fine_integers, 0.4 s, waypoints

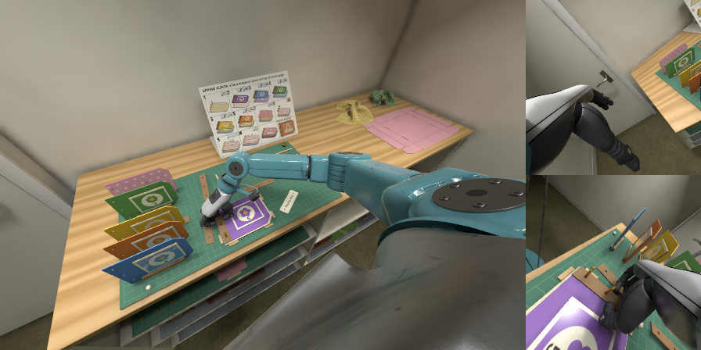R 453 -119 13, -5 -1 -100, 14 99 -2, 13, tips 18 27 107, 18 66 108, 6 43 69. L 361 417 413, 0 0 -100, -100 0 0, 96, tips 15 12 123, 21 -106 124, 4 -106 125. Base. Head -37 47. Camera 122 -48 572, 54 -41 -73, -60 -80 0
45322,-11914,1309,-2245,-30848,267,1258,1815,2702,10666,1760,6606,10769,625,4315,6867,36069,41682,41276,22209,-22207,2,9600,1513,1196,12310,2121,-10565,12424,411,-10619,12530,0,0,0,-6441,8213

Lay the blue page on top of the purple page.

45324,-11927,6840,-2246,-30851,265,1269,1766,2743,10664,1762,6606,10767,625,4397,7441,36059,41709,41280,22209,-22208,2,9600,1513,1196,12310,2121,-10565,12424,411,-10619,12530,0,-24,0,-6435,8213
